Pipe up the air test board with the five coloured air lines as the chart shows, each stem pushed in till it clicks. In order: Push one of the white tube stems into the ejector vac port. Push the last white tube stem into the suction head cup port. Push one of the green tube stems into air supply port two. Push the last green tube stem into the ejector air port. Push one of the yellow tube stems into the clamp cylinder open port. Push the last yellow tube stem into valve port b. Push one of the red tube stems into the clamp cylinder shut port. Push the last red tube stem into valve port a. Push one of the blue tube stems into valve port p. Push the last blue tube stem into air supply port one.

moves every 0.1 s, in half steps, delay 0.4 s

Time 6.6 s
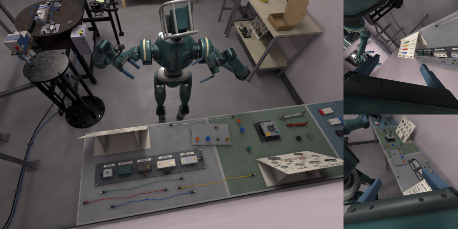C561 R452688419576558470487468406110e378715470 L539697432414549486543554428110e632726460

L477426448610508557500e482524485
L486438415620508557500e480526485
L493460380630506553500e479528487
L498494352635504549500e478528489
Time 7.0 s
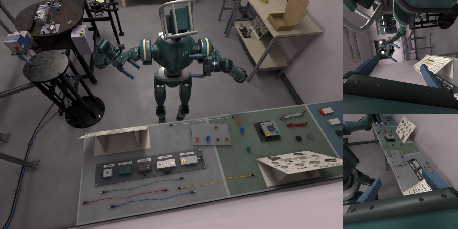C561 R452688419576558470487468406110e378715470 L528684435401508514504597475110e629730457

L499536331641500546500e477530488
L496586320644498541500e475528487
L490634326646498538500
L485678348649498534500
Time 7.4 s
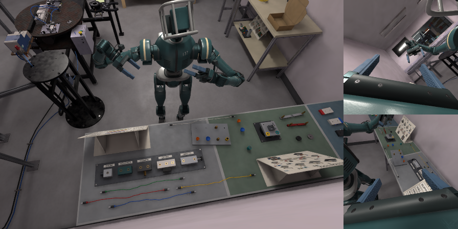C561 R452688419576558470487468406110e378715470 L525673414409459502469572562110e625735453

L481708384646496531500
L479720424642494530500
L474722464639494531500
L473712499635492530500e479520493
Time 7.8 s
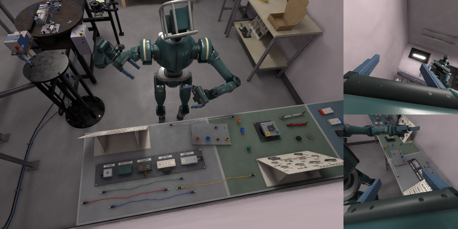C561 R452688419576558470487468406110e378715470 L523695377423460451462468587110e620742451

L473686531627488529500e481514494
L474662553620484527500e483512494
L474634565610482524500e484510492
L479604569597482517500e485508493
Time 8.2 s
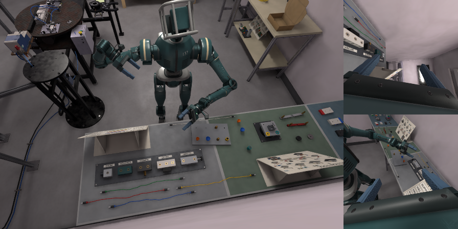C561 R452688419576558470487468406110e378715470 L517747364429517432479402497110e614748449

L481582570586484514500e487504494
L484564566576484512500e489504494
L486548561565486509500e491504495
L489536553553488505500e491502495
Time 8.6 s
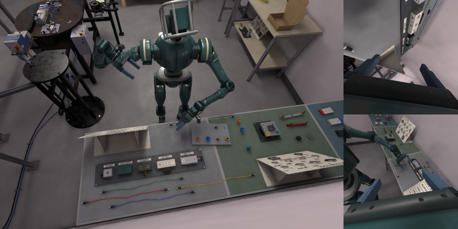C561 R452688419576558470487468406110e378715470 L511777377430555454499436423110e610751448

L490526543542490501500e493502496
L493520534532492500500e495502496
L497512522523494501500
L498506512513498500500
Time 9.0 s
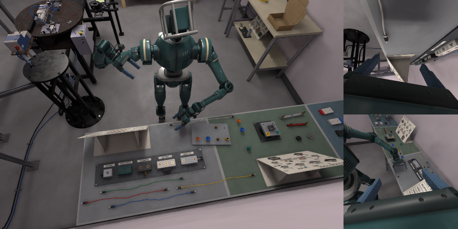C561 R452688419576558470487468406110e378715470 L508789391430568478512482402110e608751447

L500502506504500499500
hold
hold
hold
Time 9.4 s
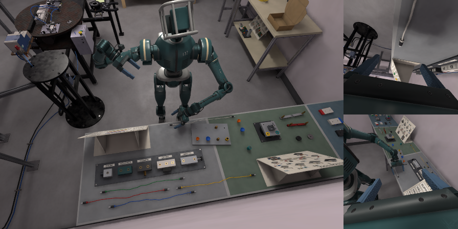C561 R452688419576558470487468406110e378715470 L508792396430570487517499401110e608752447

L498506499500500500460
L496512499500500500460
L496514501500500500460
L496512501500500500460
L496512501500500500460
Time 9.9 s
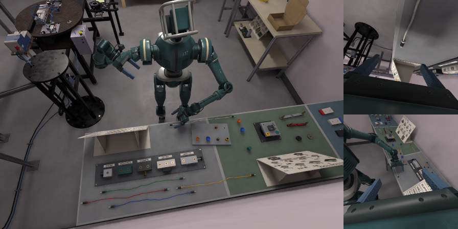C561 R452688419576558470487468406110e378715470 L508792396430571488517500401110e608752447

L496514501500500500460
L497514501500500500460
L498512499500500500461
L496512499
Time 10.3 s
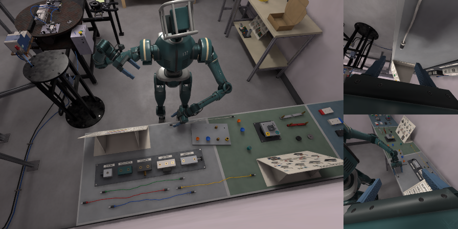C561 R452688419576558470487468406110e378715470 L506795396430571488517500401070e606753447

L496512501
L496512501
L496512501500502500500
L496512501
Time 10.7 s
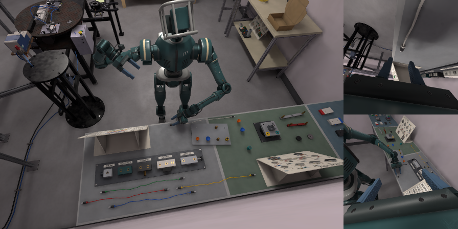C561 R452688419576558470487468406110e378715470 L506798396430571488516500401034e605755447

L496512501
L498514499
L498514499
L496514501
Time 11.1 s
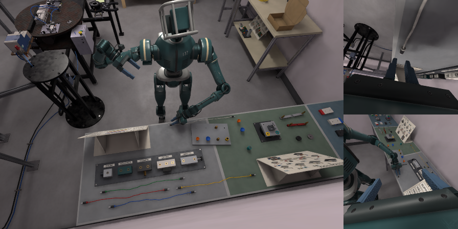C561 R452688419576558470487468406110e378715470 L505800397430571489516500401022e604756447

L496518501
L498530499
L500538500
L501538503
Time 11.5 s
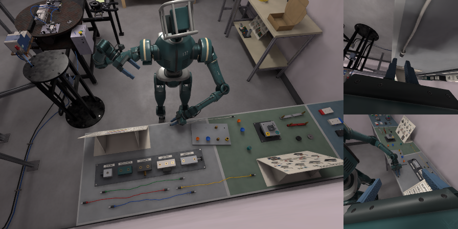C561 R452688419576558470487468406110e378715470 L504803396430571489516500401022e603757447

L502530501
L502530501
R499502496
hold
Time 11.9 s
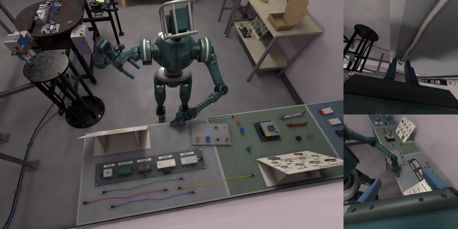C561 R452688419576558470487468406110e378715470 L504809396430570489515500401022e601760449

hold
L504516501e501494496
L506502502
hold
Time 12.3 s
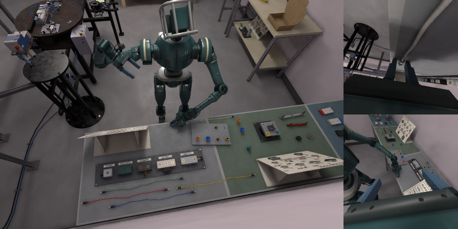C561 R452688420576558470487467406110e378715470 L504809396428569489515500401022e601760449

L504504501
L504506501
hold
hold
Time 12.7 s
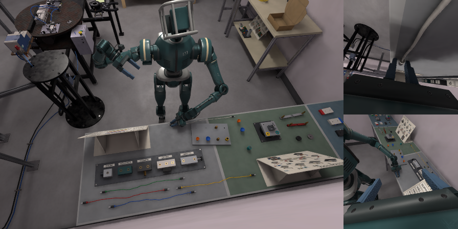C561 R452688419576558470487468406110e378715470 L504809397429570489516500401022e602759448

L504506501501500498478
hold
hold
hold
hold
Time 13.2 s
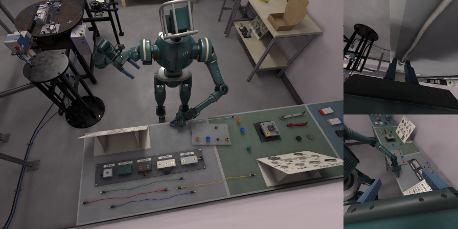C561 R452688419576558470487468406110e378715470 L504809397429570489516500401021e602759449

hold
hold
L503480497499500497500
L503454497497502497500
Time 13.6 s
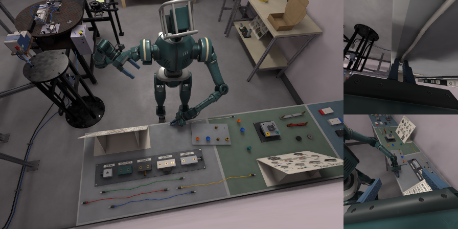C561 R452688420576558470487468406110e378715470 L504809397429570489515500401012e602759449

L499420497491506497500
L498404499487510496500
L500392500484514492500e517450474
L502386501482518492500e516442472
L508386503477520488500e515440473
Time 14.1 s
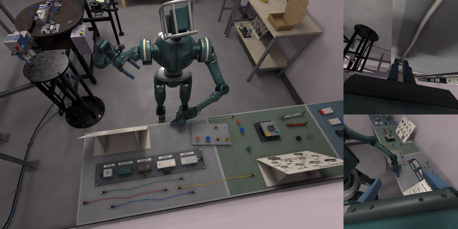C561 R452688419576558470487468406110e378715470 L504803397431571489514498401012e604755447

L513386504471524486500e514438477
L520392504468528483500e515438482
L526392504463532479500e514432484
L525400506461532479500e513434487
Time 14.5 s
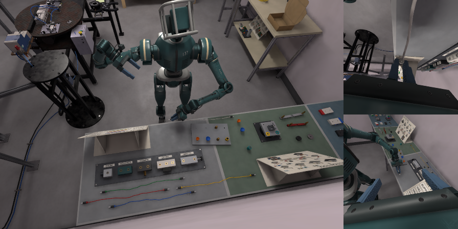C561 R452688419576558470487468406110e378715470 L505782397433573486505486401012e607747443

L528398505461532479500e515436492
L532402506463532477500e512436496
Re501504498 L534402505463532477500e511434497
L538404506464532475500
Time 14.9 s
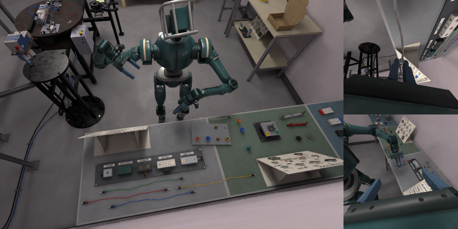C561 R452688419576558470487468406110e378715470 L509758398439577481482463409012e610733438

L544404508465532474500
L549406510465532474500
L553408511465532474500
L558410511465532472500
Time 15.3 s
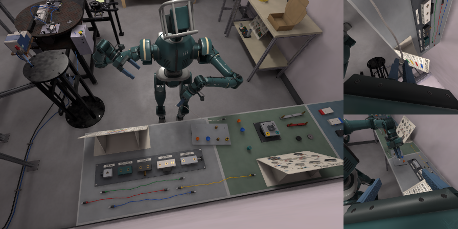C561 R452688419576558470487468406110e378715470 L517734399447580470451443434012e614715438

L560416509466530470500
L562420510468528470500
L564426511470526469500
L563432512474526470500
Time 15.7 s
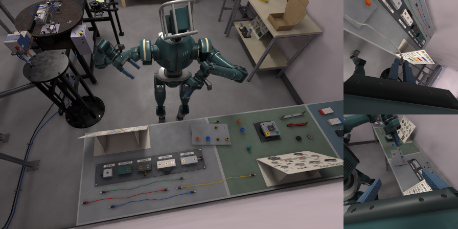C561 R452688419576558470487468406110e379715470 L528714401455580460426442466012e618704441

L563436512474524470500e523470533
L566440511474522470500
L568440512474522470500
L568440512476524471500
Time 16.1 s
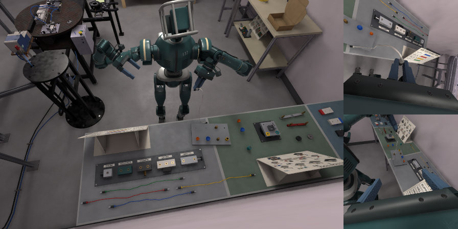C561 R452688419576558470487468406110e379715470 L540699403462579451412453492012e621698446

L566444511476522471500
L559448511477520473500
L549454510480516477500
L530474504490510486500
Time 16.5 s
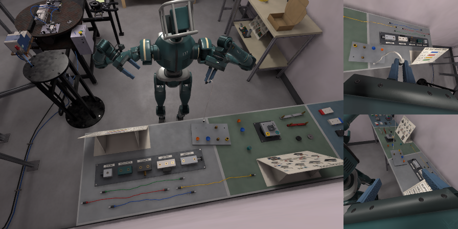C561 R452688419576558470487468406110e378715470 L557683405471575441404478519012e627692454

hold
L501500498
hold
hold
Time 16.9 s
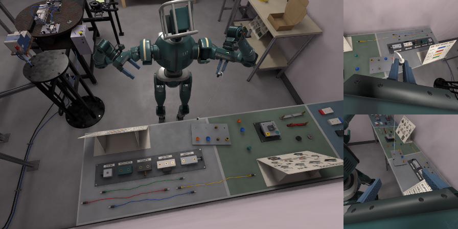C561 R452688419576558470487468406110e378715470 L569673407475571434406499534012e630691459

hold
hold
hold
hold
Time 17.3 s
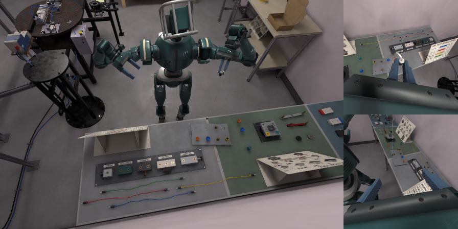C561 R452688419576558470487468406110e378715470 L569672407475571434406500535012e630691459

hold
hold
hold
hold
